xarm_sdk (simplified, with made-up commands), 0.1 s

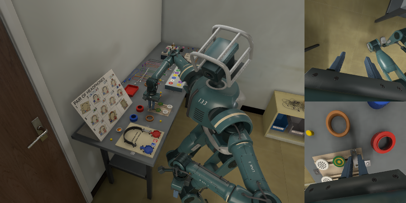R 282 -346 32, 1 1 -100, 84 -54 1, 15. L 303 298 66, 1 0 -100, -59 -81 0, 57. Base. Camera 518 716 950, -17 -76 -62, -97 22 0
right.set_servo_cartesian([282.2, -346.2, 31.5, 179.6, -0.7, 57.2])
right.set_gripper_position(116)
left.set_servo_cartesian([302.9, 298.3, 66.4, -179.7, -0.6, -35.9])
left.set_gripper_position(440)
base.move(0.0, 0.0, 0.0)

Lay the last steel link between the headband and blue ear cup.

right.set_servo_cartesian([297.2, -316.7, 55.5, 179.5, -0.2, 67.7])
right.set_gripper_position(70)
left.set_servo_cartesian([302.9, 298.5, 66.4, -179.8, -0.6, -35.9])
base.move(0.0, -0.1, 0.0)
